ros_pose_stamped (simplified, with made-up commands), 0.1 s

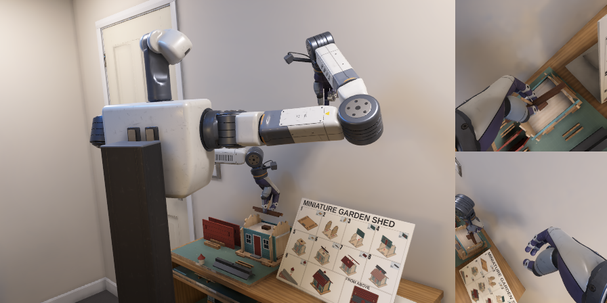R 363 -424 588, 0 0 -100, 100 0 0, 14, tips 15 32 124, 23 61 126, 6 61 125, -10 40 66, -21 39 59. L 482 -176 189, -35 15 -92, -77 52 37, 3, tips 15 -38 124, 24 -56 125, 7 -56 125, -10 -42 56, -22 -42 51. Base. Camera -943 -630 668, 91 39 -15, 38 -92 -7
right_pose: {position: {x: 0.3630, y: -0.4237, z: 0.5885}, orientation: {x: -0.708, y: -0.706, z: -0.001, w: 0.002}}
right_gripper: {position: 0.0141}
right_thumb: {thumb_x: 0.0150, thumb_y: 0.0323, thumb_z: 0.1244}
right_index: {index_x: 0.0233, index_y: 0.0614, index_z: 0.1256}
right_middle: {middle_x: 0.0060, middle_y: 0.0613, middle_z: 0.1254}
right_ring: {ring_x: -0.0102, ring_y: 0.0403, ring_z: 0.0655}
right_little: {little_x: -0.0213, little_y: 0.0392, little_z: 0.0594}
left_pose: {position: {x: 0.4823, y: -0.1764, z: 0.1889}, orientation: {x: 0.465, y: -0.864, z: -0.151, w: 0.122}}
left_gripper: {position: 0.0028}
left_thumb: {thumb_x: 0.0152, thumb_y: -0.0379, thumb_z: 0.1238}
left_index: {index_x: 0.0241, index_y: -0.0558, index_z: 0.1250}
left_middle: {middle_x: 0.0066, middle_y: -0.0557, middle_z: 0.1248}
left_ring: {ring_x: -0.0100, ring_y: -0.0419, ring_z: 0.0563}
left_little: {little_x: -0.0218, little_y: -0.0416, little_z: 0.0512}
base: {forward: 0.0000, left: 0.0000, turn_left: 0.000}

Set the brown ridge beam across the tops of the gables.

right_pose: {position: {x: 0.3633, y: -0.4238, z: 0.5883}, orientation: {x: -0.708, y: -0.706, z: -0.001, w: 0.002}}
right_gripper: {position: 0.0144}
right_thumb: {thumb_x: 0.0152, thumb_y: 0.0321, thumb_z: 0.1245}
right_index: {index_x: 0.0233, index_y: 0.0621, index_z: 0.1257}
right_middle: {middle_x: 0.0060, middle_y: 0.0619, middle_z: 0.1253}
right_ring: {ring_x: -0.0103, ring_y: 0.0403, ring_z: 0.0653}
right_little: {little_x: -0.0216, little_y: 0.0392, little_z: 0.0587}
left_pose: {position: {x: 0.4825, y: -0.1755, z: 0.1887}, orientation: {x: 0.470, y: -0.864, z: -0.142, w: 0.112}}
left_gripper: {position: 0.0000}
left_thumb: {thumb_x: 0.0171, thumb_y: -0.0552, thumb_z: 0.1168}
left_index: {index_x: 0.0222, index_y: -0.0474, index_z: 0.1217}
left_middle: {middle_x: 0.0054, middle_y: -0.0469, middle_z: 0.1208}
left_ring: {ring_x: -0.0105, ring_y: -0.0415, ring_z: 0.0567}
left_little: {little_x: -0.0212, little_y: -0.0408, little_z: 0.0518}
